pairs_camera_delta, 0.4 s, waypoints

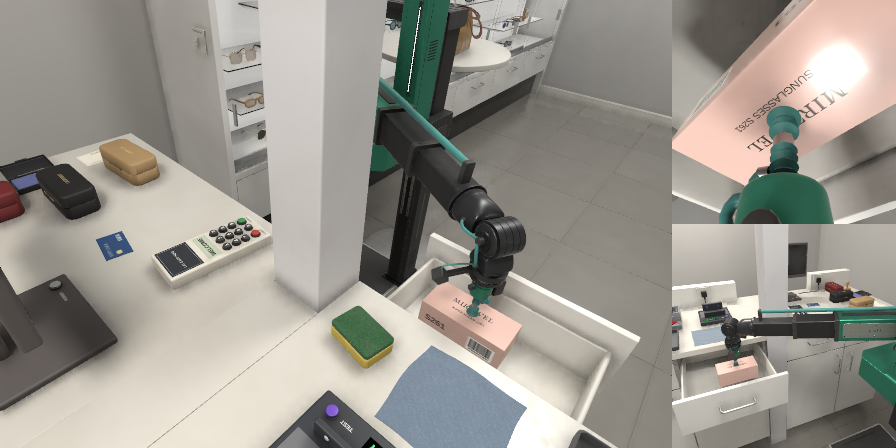R 276 178 840, -5 80 60, -32 -58 75, 0. Camera 1507, 4 -80 -60

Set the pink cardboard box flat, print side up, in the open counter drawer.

position x=+1 y=+53 z=+35 rotation rx=-0.1 ry=+0.1 rz=-0.1
